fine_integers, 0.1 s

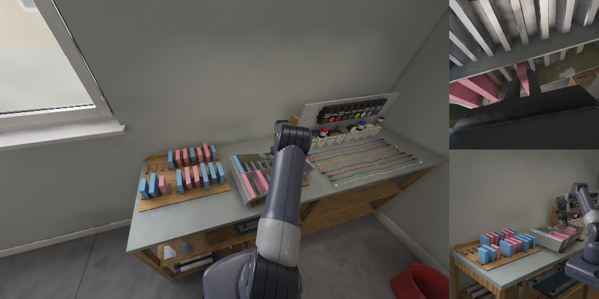R 501 -331 136, -37 0 -93, 1 -100 0, 18. Base. Camera 23 130 760, 73 -20 -65, -26 -97 0
50066,-33144,13630,30818,110,-5968,1807,0,0,0

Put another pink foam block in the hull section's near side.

50396,-33143,11440,30814,114,-5920,1631,2,13,-1
